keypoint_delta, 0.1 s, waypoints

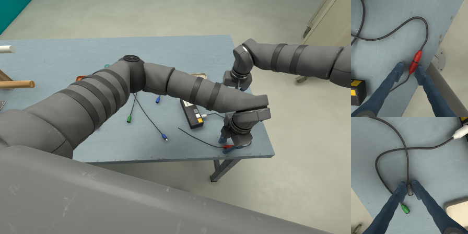R 238 598 456, 0 100 0, -99 0 12, 12. L 194 597 241, -1 100 0, 25 1 -97, 28. Camera 612, 0 85 53, 100 0 0

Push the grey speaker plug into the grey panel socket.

R500499500488500501511500498 L500501500501500495499500504
